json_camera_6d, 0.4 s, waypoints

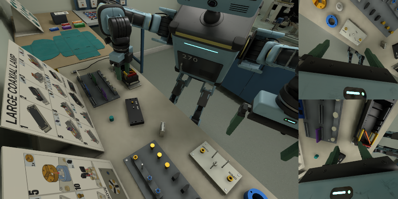R -123 -121 688, -6 70 71, 44 -62 65, 57. L 257 100 347, -5 71 70, -85 -40 34, 110. Base. Camera 1349, 6 -71 -70
{"right": {"position": [-0.123, -0.121, 0.688], "rotation": [-0.895, -0.351, 0.275, 0.442, -0.616, 0.652], "gripper": 0.057}, "left": {"position": [0.257, 0.100, 0.347], "rotation": [-0.522, 0.577, -0.628, -0.851, -0.398, 0.342], "gripper": 0.110}, "base": [0.000, 0.000, 0.000]}

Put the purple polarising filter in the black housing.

{"right": {"position": [-0.162, -0.095, 0.667], "rotation": [-0.998, -0.039, -0.053, -0.010, -0.706, 0.708], "gripper": 0.056}, "left": {"position": [0.257, 0.100, 0.347], "rotation": [-0.522, 0.577, -0.628, -0.851, -0.398, 0.342], "gripper": 0.110}, "base": [0.000, 0.000, 0.000]}
